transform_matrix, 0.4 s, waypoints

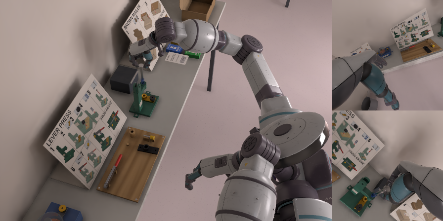R 698 -584 238, -1 -15 -99, 99 -11 1, 8, tips 22 38 153, 23 79 154, 9 55 79. L 392 88 346, 0 0 -100, -100 0 0, 119, tips 21 14 152, 30 -130 154, 6 -130 154. Base. Camera 497 734 1460, 4 -65 -76, -100 -6 -1
right matrix: 0.111 0.994 -0.011 0.698 0.983 -0.111 -0.146 -0.584 -0.146 0.005 -0.989 0.238; gripper: 0.008; thumb: 0.022 0.038 0.153; index: 0.023 0.079 0.154; middle: 0.009 0.055 0.079
left matrix: 0.000 -1.000 -0.001 0.392 -1.000 0.000 0.000 0.088 0.000 0.001 -1.000 0.346; gripper: 0.119; thumb: 0.021 0.014 0.152; index: 0.030 -0.130 0.154; middle: 0.006 -0.130 0.154
base: 0.000 0.000 0.000

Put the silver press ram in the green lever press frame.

right matrix: 0.110 0.994 -0.011 0.697 0.983 -0.110 -0.146 -0.583 -0.146 0.005 -0.989 0.213; gripper: 0.000; thumb: 0.023 0.049 0.150; index: 0.025 0.069 0.152
left matrix: 0.000 -1.000 0.000 0.391 -1.000 0.000 0.000 0.088 0.000 0.000 -1.000 0.346
